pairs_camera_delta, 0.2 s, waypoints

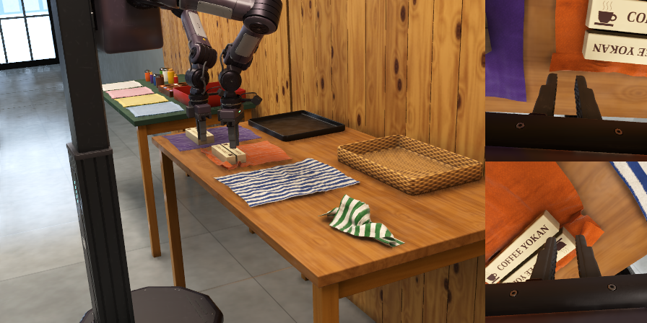R -27 -58 1884, 6 95 30, -26 31 -91, 22. L -141 -86 2036, 6 95 30, 37 26 -89, 21. Base. Camera 588, -6 -95 -30

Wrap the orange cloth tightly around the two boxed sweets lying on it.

R: position x=-7 y=+5 z=-6 rotation rx=-0.5 ry=-7.4 rz=-2.3 | L: position x=+0 y=+0 z=+0 | base forward=+0 left=+0 turn_left=+0.0
